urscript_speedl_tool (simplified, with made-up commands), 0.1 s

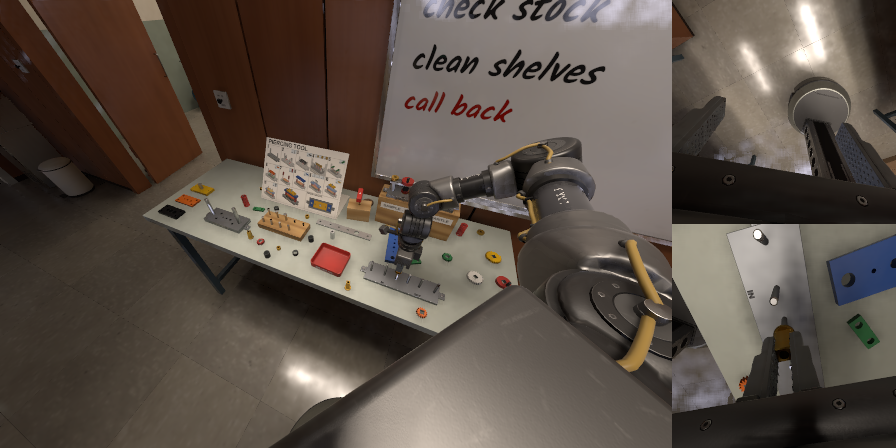R 218 652 429, 0 100 0, 39 0 92, 13. L -574 276 86, 0 100 0, 88 0 47, 110. Base. Head -28 46. Camera 747, 0 72 70, 100 0 0

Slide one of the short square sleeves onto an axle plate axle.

right: speedl(in_tool([0.000, 0.000, 0.072, 0.00, 0.00, 0.00]), a=5)
right: rq_move(241)
left: speedl(in_tool([0.000, 0.000, 0.000, 0.00, 0.00, 0.00]), a=5)
left: rq_move(0)
set_base([0.000, 0.000, 0.00])
set_head([0.00, 0.00])
